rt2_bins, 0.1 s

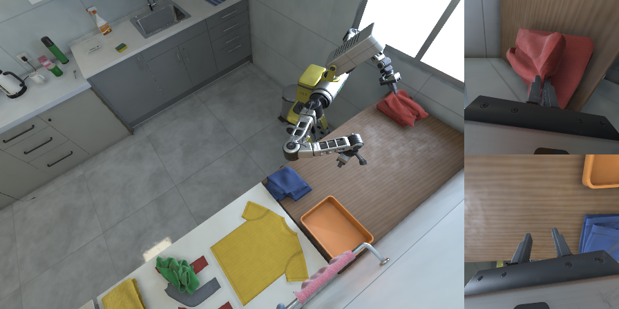R 311 -355 182, 0 0 -100, -19 -98 0, 40. L 388 357 116, 68 -26 -68, -64 24 -73, 6. Base. Camera 284 -1093 1345, -39 34 -86, 81 58 -14

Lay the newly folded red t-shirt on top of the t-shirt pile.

0 128 128 128 128 128 128 162 124 129 122 126 124 128 245 128 128 128
